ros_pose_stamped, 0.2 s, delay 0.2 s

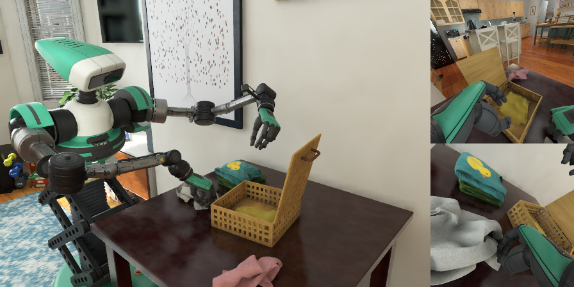R 494 178 754, 2 0 -100, 61 79 1, 0, tips 16 44 120, 22 56 123, 6 59 122, -10 40 62, -21 40 56. L 621 328 971, -15 -48 -86, -90 43 -9, 30, tips 15 -24 124, 24 -70 126, 6 -69 125, -10 -41 66, -22 -39 60. Camera 1264 -603 1352, -63 71 -32, 75 66 -3
right_pose: {position: {x: 0.4936, y: 0.1778, z: 0.7542}, orientation: {x: 0.325, y: 0.946, z: 0.001, w: 0.008}}
right_gripper: {position: 0.0000}
right_thumb: {thumb_x: 0.0162, thumb_y: 0.0438, thumb_z: 0.1198}
right_index: {index_x: 0.0225, index_y: 0.0562, index_z: 0.1232}
right_middle: {middle_x: 0.0059, middle_y: 0.0586, middle_z: 0.1222}
right_ring: {ring_x: -0.0097, ring_y: 0.0404, ring_z: 0.0620}
right_little: {little_x: -0.0209, little_y: 0.0395, little_z: 0.0560}
left_pose: {position: {x: 0.6208, y: 0.3280, z: 0.9712}, orientation: {x: 0.507, y: -0.821, z: 0.174, w: 0.196}}
left_gripper: {position: 0.0302}
left_thumb: {thumb_x: 0.0149, thumb_y: -0.0243, thumb_z: 0.1243}
left_index: {index_x: 0.0237, index_y: -0.0697, index_z: 0.1256}
left_middle: {middle_x: 0.0061, middle_y: -0.0693, middle_z: 0.1254}
left_ring: {ring_x: -0.0100, ring_y: -0.0405, ring_z: 0.0660}
left_little: {little_x: -0.0216, little_y: -0.0388, little_z: 0.0598}

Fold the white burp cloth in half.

right_pose: {position: {x: 0.4909, y: 0.1727, z: 0.7510}, orientation: {x: 0.325, y: 0.946, z: -0.002, w: 0.008}}
right_gripper: {position: 0.0070}
right_thumb: {thumb_x: 0.0151, thumb_y: 0.0372, thumb_z: 0.1240}
right_index: {index_x: 0.0238, index_y: 0.0572, index_z: 0.1250}
right_middle: {middle_x: 0.0059, middle_y: 0.0572, middle_z: 0.1254}
right_ring: {ring_x: -0.0097, ring_y: 0.0404, ring_z: 0.0661}
right_little: {little_x: -0.0208, little_y: 0.0391, little_z: 0.0593}
left_pose: {position: {x: 0.6210, y: 0.3280, z: 0.9712}, orientation: {x: 0.507, y: -0.821, z: 0.174, w: 0.196}}
left_gripper: {position: 0.0301}
left_thumb: {thumb_x: 0.0149, thumb_y: -0.0244, thumb_z: 0.1243}
left_index: {index_x: 0.0237, index_y: -0.0699, index_z: 0.1251}
left_middle: {middle_x: 0.0060, middle_y: -0.0697, middle_z: 0.1253}
left_ring: {ring_x: -0.0100, ring_y: -0.0406, ring_z: 0.0658}
left_little: {little_x: -0.0212, little_y: -0.0388, little_z: 0.0591}
